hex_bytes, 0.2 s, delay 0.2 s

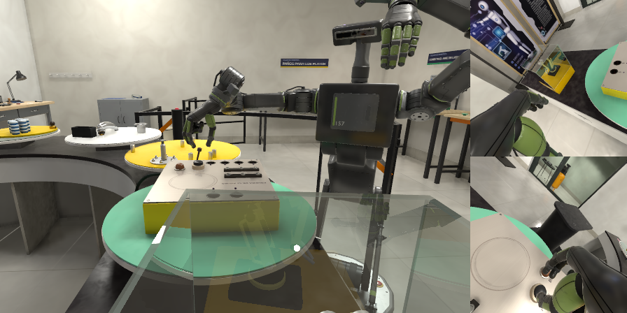R -109 194 858, 0 100 0, -97 0 -23, 32, tips 15 24 124, 24 70 126, 6 70 125, -10 40 66, -22 39 59. L 369 -39 704, 0 100 0, 47 0 88, 96, tips 15 12 123, 21 -106 124, 4 -106 125, -13 -107 122, -28 -104 102. Base. Camera 464, 0 27 96, 100 0 0

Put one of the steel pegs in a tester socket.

5B088180D7FD80C865AB4800800800800800800800800800800800800800800800800800800800800800000800800800800800800800800800800800800800800800800800800
